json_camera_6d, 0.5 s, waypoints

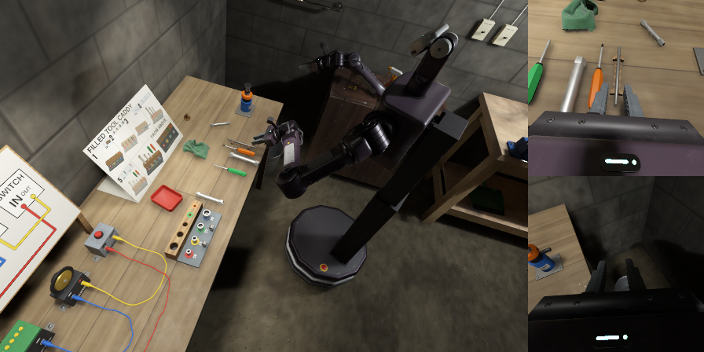R 215 -600 1592, -72 -12 69, 62 -58 54, 30. L -44 -175 1424, -81 16 56, 27 -75 61, 24. Base. Camera 1100, 13 -60 -79
{"right": {"position": [0.215, -0.600, 1.592], "rotation": [-0.330, -0.809, -0.487, 0.616, -0.575, 0.539], "gripper": 0.030}, "left": {"position": [-0.044, -0.175, 1.424], "rotation": [-0.516, -0.647, -0.561, 0.273, -0.745, 0.608], "gripper": 0.024}, "base": [0.000, 0.000, 0.000]}

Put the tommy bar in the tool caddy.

{"right": {"position": [0.215, -0.600, 1.593], "rotation": [-0.330, -0.809, -0.487, 0.616, -0.575, 0.538], "gripper": 0.030}, "left": {"position": [-0.046, -0.146, 1.467], "rotation": [-0.518, -0.641, -0.566, 0.275, -0.752, 0.599], "gripper": 0.024}, "base": [0.000, 0.000, 0.000]}
